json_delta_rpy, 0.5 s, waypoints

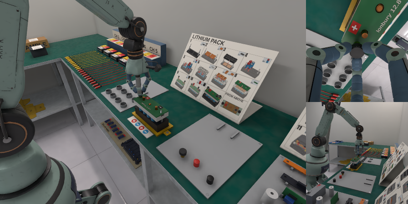R 403 56 113, 0 0 -100, -100 5 0, 19, tips 0 -18 146, 15 9 147, -15 8 146. Base. Camera 73 -491 490, 48 67 -57, 79 -62 -5

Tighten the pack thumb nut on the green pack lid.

{"arm": {"rotation": {"roll": 0.0, "pitch": -0.1, "yaw": -58.1}, "grip": 0.03, "thumb": {"thumb_x": 0.0, "thumb_y": 11.1, "thumb_z": -5.0}, "index": {"index_x": -14.7, "index_y": -7.8, "index_z": -7.9}, "middle": {"middle_x": 11.4, "middle_y": -7.5, "middle_z": -7.0}}}
